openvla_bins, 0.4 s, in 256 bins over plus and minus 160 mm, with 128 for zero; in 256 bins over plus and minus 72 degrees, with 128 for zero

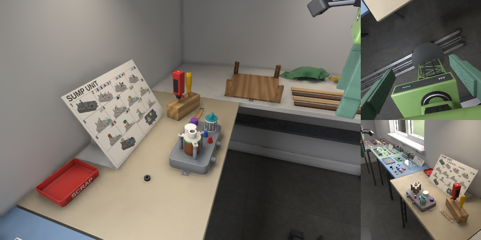R 273 -42 346, 2 85 53, 54 -46 71, 104. Camera 546, -2 -85 -53

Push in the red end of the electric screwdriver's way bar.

130 127 130 128 129 129 255
